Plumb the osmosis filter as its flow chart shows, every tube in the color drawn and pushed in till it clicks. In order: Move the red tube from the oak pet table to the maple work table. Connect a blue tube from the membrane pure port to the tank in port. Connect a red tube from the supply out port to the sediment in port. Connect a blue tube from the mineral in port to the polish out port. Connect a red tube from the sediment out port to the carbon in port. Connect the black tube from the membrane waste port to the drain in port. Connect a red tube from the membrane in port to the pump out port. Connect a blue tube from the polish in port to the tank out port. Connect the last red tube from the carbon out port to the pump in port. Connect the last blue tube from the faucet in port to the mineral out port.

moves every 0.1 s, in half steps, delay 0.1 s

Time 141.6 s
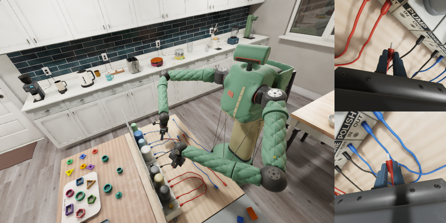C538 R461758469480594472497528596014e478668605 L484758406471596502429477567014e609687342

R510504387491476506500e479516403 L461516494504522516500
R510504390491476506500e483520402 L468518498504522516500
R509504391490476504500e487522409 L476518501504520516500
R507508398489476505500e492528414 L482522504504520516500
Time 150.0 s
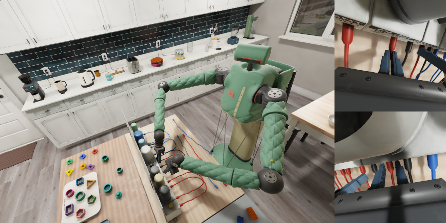C538 R455768424488586451460541582024e475679571 L471768406455587521460460582005e609696344

L468496481
hold
hold
hold
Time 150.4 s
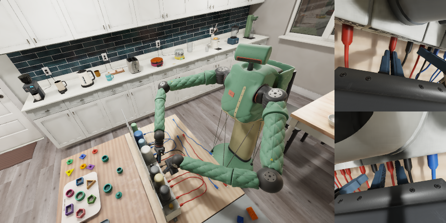C538 R455768424488586451460541582024e475679570 L471768406457587522460460582005e608696345

hold
hold
hold
R499500501
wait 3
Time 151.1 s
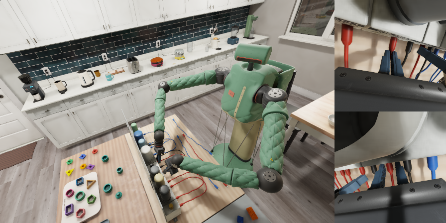C538 R454768424488586451460541582024e475680570 L471768406457588522460460582005e608696345

L489494491
L507496502
hold
L504496501
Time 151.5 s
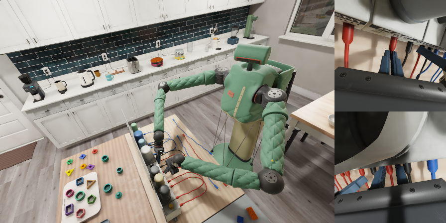C538 R453769424488586451460541582024e475679571 L471768406453586520460459582005e610696343

L501494501
hold
L501496501
hold
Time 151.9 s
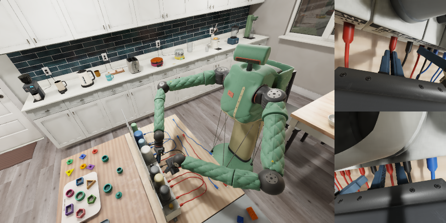C538 R454768424488586451460541582024e475679571 L471768406452586519460459582005e610696343

L501496501500500500518
hold
hold
hold
R501496501 L501496501500500500477
